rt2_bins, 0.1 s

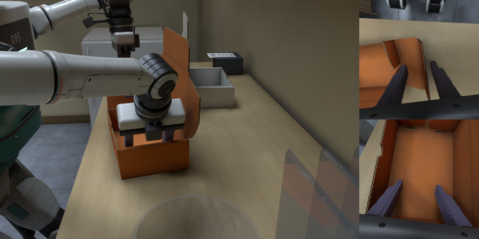R 448 -113 19, -12 49 -86, 97 23 0, 71. L 379 112 92, 3 -10 -99, -26 96 -11, 50. Base. Camera 503 -768 401, 3 91 -41, 100 -3 0

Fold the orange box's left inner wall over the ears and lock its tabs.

0 128 128 128 128 128 128 114 128 128 129 128 129 128 146 128 128 128
